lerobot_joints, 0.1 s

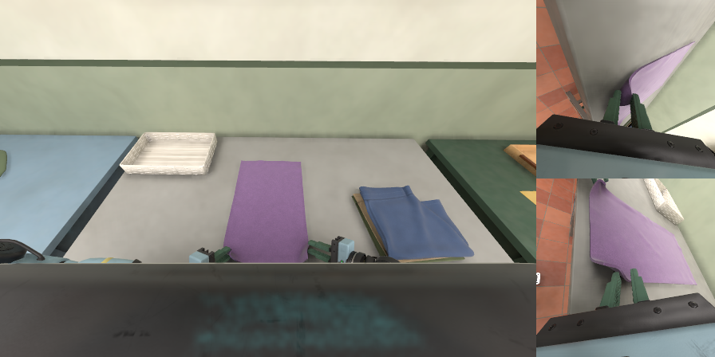R joints 0 53 -40 122 42 -17 -67, 304 -145 38, 51 70 -50, 71 -2 70, 18. L joints 60 53 -121 130 -35 -57 -155, 286 136 30, 67 -46 -58, 64 -4 77, 18. Torso joints 508. Base. Head 0 50. Camera 103 0 628, 64 0 -77, 0 -100 0
{"right_j1.pos": 0.3, "right_j2.pos": 53.4, "right_j3.pos": -39.9, "right_j4.pos": 122.3, "right_j5.pos": 41.9, "right_j6.pos": -17.3, "right_j7.pos": -66.5, "right_grip.pos": 17, "left_j1.pos": 60.5, "left_j2.pos": 52.9, "left_j3.pos": -120.6, "left_j4.pos": 129.7, "left_j5.pos": -35.2, "left_j6.pos": -56.5, "left_j7.pos": -154.6, "left_grip.pos": 17, "t1.pos": 507.8, "forward.pos": 0.0, "left.pos": 0.0, "turn_left.pos": 0.0, "pan.pos": 0.0, "tilt.pos": 50.0}

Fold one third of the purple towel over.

{"right_j1.pos": 0.4, "right_j2.pos": 53.4, "right_j3.pos": -39.9, "right_j4.pos": 122.2, "right_j5.pos": 41.9, "right_j6.pos": -17.4, "right_j7.pos": -66.5, "right_grip.pos": 17, "left_j1.pos": 60.5, "left_j2.pos": 52.9, "left_j3.pos": -120.6, "left_j4.pos": 129.6, "left_j5.pos": -35.1, "left_j6.pos": -56.5, "left_j7.pos": -154.6, "left_grip.pos": 17, "t1.pos": 507.8, "forward.pos": 0.0, "left.pos": 0.2, "turn_left.pos": 0.0, "pan.pos": 0.0, "tilt.pos": 50.1}
